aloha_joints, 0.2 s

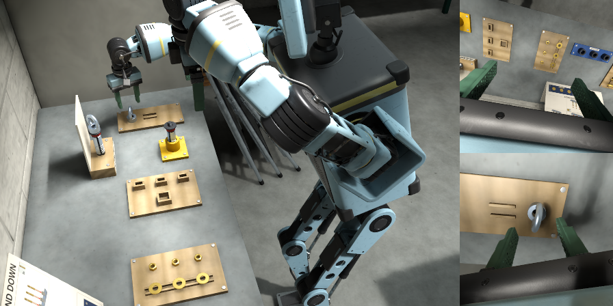R joints 102 50 -88 57 -93 85 -101, 582 -483 95, 1 -2 -100, 95 32 0, 57. L joints 152 22 -89 75 -52 115 -118, 415 121 515, 0 -1 -100, 0 100 -1, 110. Torso joints 472. Base. Camera 522 1000 1109, -15 -73 -66, -97 22 -3
[2.652, 0.387, -1.557, 1.312, -0.908, 2.008, -2.059, 1.00, 1.774, 0.876, -1.535, 1.003, -1.620, 1.491, -1.764, 0.52, 0.472, 0.000, 0.000, 0.000]

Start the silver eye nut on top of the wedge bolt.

[2.652, 0.387, -1.557, 1.312, -0.908, 2.008, -2.059, 1.00, 1.771, 0.873, -1.535, 0.998, -1.621, 1.488, -1.748, 0.52, 0.472, 0.000, 0.000, 0.000]
